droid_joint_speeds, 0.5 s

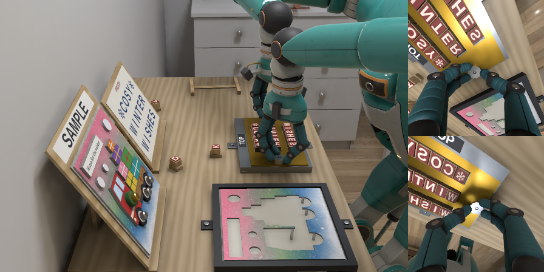R joints 115 47 -78 115 95 -85 163, 404 -25 888, 1 0 -100, 36 -93 0, 14, tips 0 -17 144, 12 14 146, -12 16 146. L joints 125 71 -97 120 -78 73 -157, 438 162 887, 0 -1 -100, -66 75 -1, 15, tips 0 16 145, 12 -16 146, -12 -17 146. Torso joints 398. Base. Camera 759 965 1408, -17 -86 -49, -98 20 -1

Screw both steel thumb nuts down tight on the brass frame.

[0.00, 0.00, 0.00, 0.00, 0.00, 0.00, 0.05, 0.85, 0.000, -0.015, 0.004, 0.000, 0.012, 0.002, 0.000, 0.011, 0.002, 0.00, 0.01, 0.00, 0.00, 0.00, 0.00, -0.05, 0.84, 0.000, 0.023, 0.007, 0.000, -0.021, 0.005, 0.000, -0.018, 0.005, 0.000, 0.000, 0.000, 0.000]
